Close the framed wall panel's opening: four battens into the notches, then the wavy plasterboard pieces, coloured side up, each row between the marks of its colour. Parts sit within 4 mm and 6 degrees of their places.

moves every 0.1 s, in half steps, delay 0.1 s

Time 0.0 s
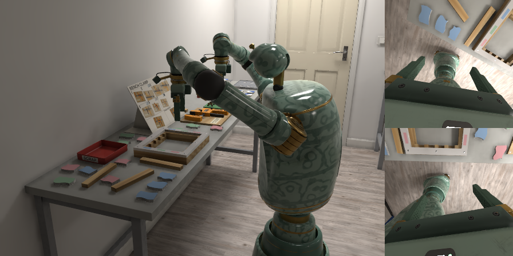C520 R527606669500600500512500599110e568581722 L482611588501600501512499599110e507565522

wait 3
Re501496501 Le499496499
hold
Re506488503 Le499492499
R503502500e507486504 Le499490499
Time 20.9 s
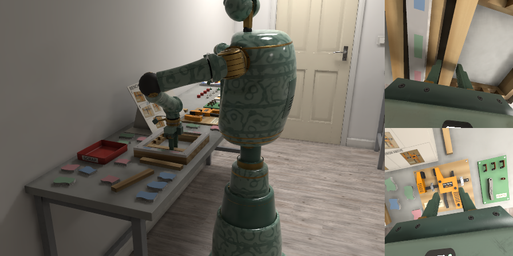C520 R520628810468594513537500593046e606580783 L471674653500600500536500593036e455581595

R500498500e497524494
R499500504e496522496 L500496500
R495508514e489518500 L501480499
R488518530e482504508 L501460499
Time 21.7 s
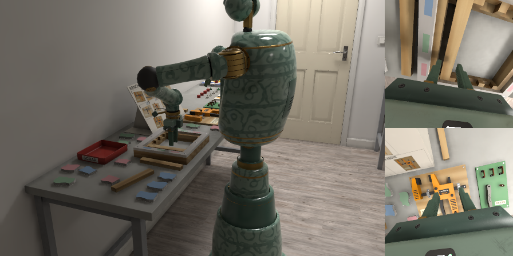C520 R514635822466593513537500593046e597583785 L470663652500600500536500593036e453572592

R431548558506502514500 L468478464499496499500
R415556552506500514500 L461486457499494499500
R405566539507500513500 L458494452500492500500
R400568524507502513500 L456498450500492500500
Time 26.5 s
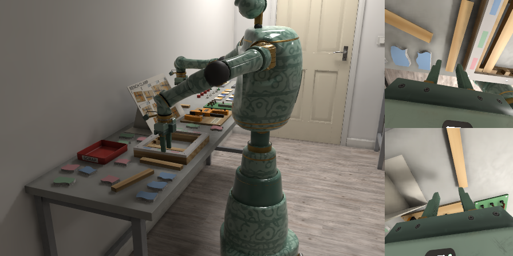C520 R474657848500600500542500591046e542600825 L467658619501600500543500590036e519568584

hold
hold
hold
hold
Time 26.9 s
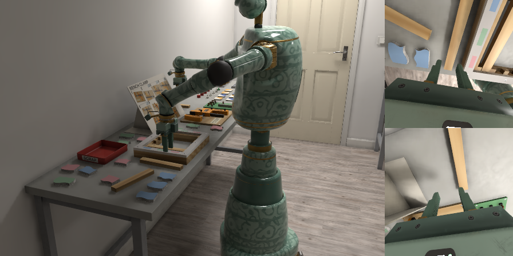C520 R473657848500600500541500591046e542600825 L468659619501600500543499590036e519568585

R516502532500498500500 L500516506
R528506557 L499536507
R527520553500498500500 L497554511
R516536535500498500500 L496562513
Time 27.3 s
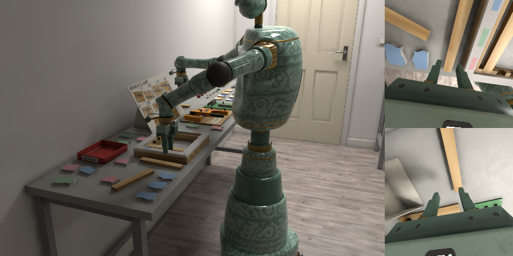C520 R477658856500600500540500592046e543599827 L468664620501600500543500590036e517572587

R507554515 L497558511
R502562504 L497548506
R501560499 L500536503
R500548500 L501526501
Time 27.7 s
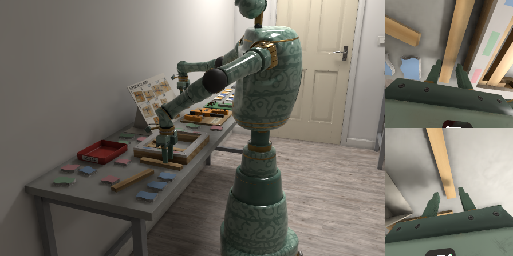C520 R478670859500600499539500592046e539601823 L467675622501600500543500590036e515578591

R501536501 L501516501
R500526500 L500512500
R500518500
R500512500
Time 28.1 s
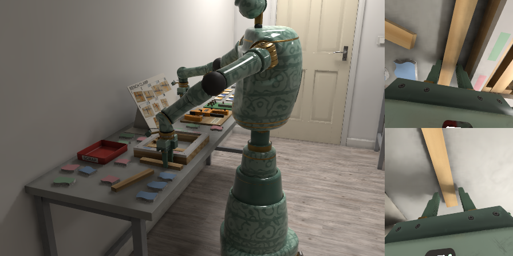C520 R478678859500600500540500592046e535602820 L467679622501600500543500590036e514580592

hold
hold
hold
hold
R500500500500500500460 L501500499500502500464
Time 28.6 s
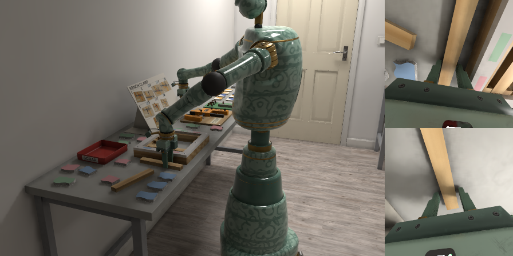C520 R478679859500600500540500592046e535602820 L467679622501600500543500590036e514580592

R500500500500500500460
R501498499500500500460 L501500501
R501498499500500500490
R501496501500500500490 L501496501
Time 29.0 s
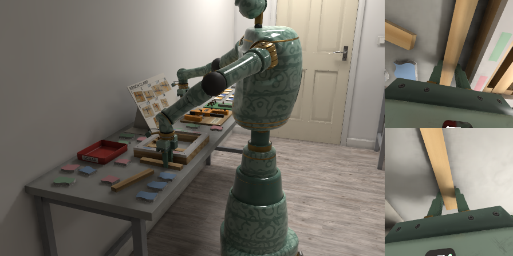C520 R478679859500600500540500592029e535602820 L467679622501600500543500590029e514580592

R500480500500500500490 L500482500
R500458500 L500462497
R501434499 L500446497
R508416494 L499440501e505464486
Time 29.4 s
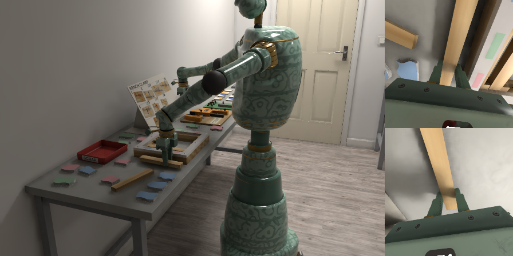C520 R478675859501600500539500592029e538602822 L467675622501600500543500590029e515578591

R528404480499500501500 L490440510e494464497
R554406463 L481446520
R581432441 L478458537500498500500
R594462427e616424555 L480472547
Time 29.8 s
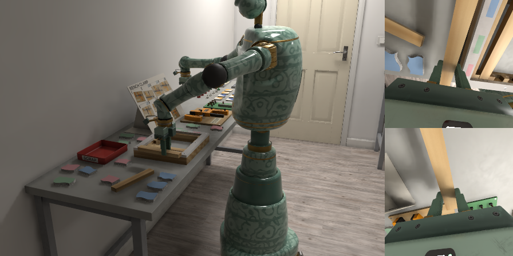C520 R486654854499600501540499592029e559595834 L464662625501600500543500590029e513570591

R589486421e594414543 L488484550
R579496420496498499500e574450521 L497490550
R574502416e571504498 L505494549500498500500
R577500410e570518490 L510494554
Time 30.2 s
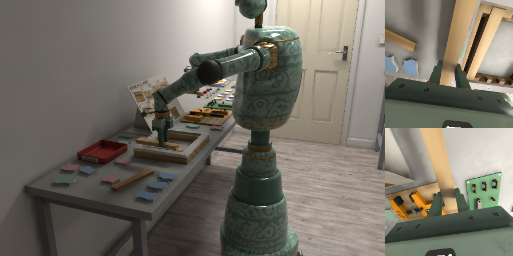C520 R504651838500600501539500592029e577586839 L462659636501600500542500591029e509569596

R578498400 L516496559
R571498388 L520498560501498501500
R559500385499490499500 L524500562
R539500396499466499500 L527500559
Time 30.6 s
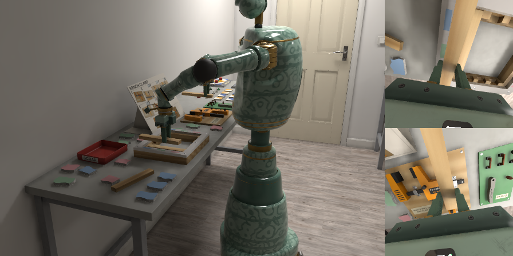C520 R519651816500600501538499592029e588587837 L465659648500600500541500591029e505569601

R520500409497442500500e475492506 L528500557
R508500419497424500500e459494508 L530500556500498500500
R498500426499416499500e448504506 L531500554
R490500430499412499500e446532493 L531502554501498499500
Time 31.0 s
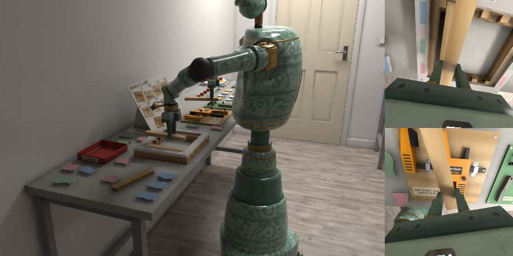C520 R523651797500600501494499600029e579586839 L471659660500600500540500592029e501569607

R483500431499412499500e449560479 L532504556
R477500428497410500500e448576467 L535508556
R470498430497412500500e445576459 L532512547
R466498432500414500500e438570455 L523518533501498501500
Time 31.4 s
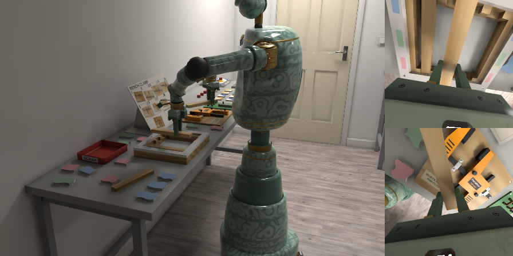C520 R520651784501600500440500580029e571597835 L477660671501600500539499592029e499570613

R460498434500414500500e434562451 L515520519
R456500436500412500500e434554448 L507520510
R452500438499414501500e434544445 L503516503
R448500439499414501500e434538442 L500510500
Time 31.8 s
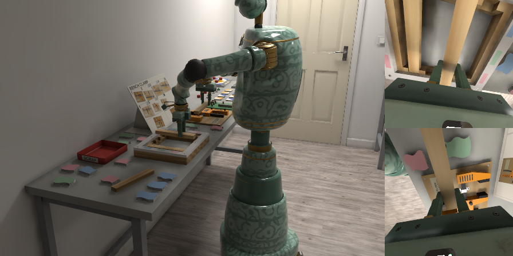C520 R510651768500600501402500519029e554612822 L481665676501600501538499592029e498573617

R445498439500412500500e431524445 L499504499
R441498441500412500500e427508449
R435500441500412500500e427502449
R429502441499412499500e432504444
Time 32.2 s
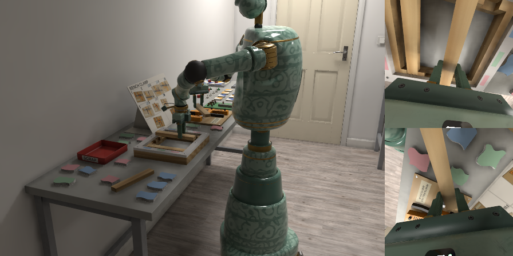C520 R498651755500600501411501455029e538615810 L480666676501600501539499592029e498574617

R428504442497416500500e438500441
R431512448499424501500e452506438
R440520456499438501500e472516437
R458528471499460501500e493524446
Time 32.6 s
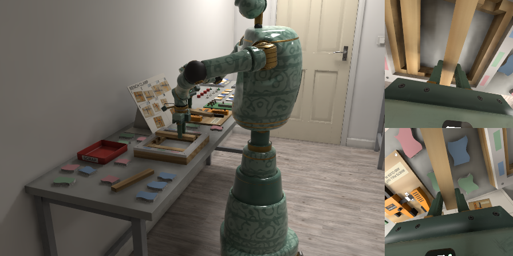C520 R485652745500600501446501416029e528616800 L480666676501600501539499592029e498574617

R477528484499478501500e503522465
R491516495e505514483
hold
R501500501
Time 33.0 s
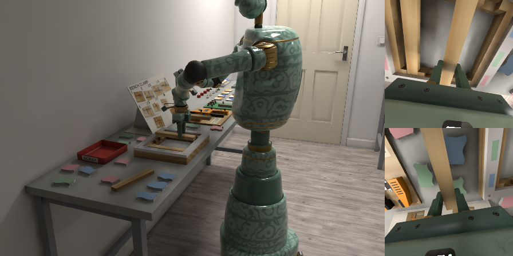C520 R478657740500600500464500407029e527620792 L480666676501600501539499592029e498573617

hold
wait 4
L500500503
L500500506500498500500
L502504504
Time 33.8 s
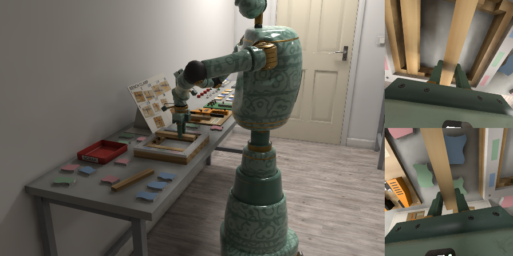C520 R479658740499600500464500407029e528620792 L480666676501600501538499592029e498574618

L501510501
L500516500
L500518500
L500514500
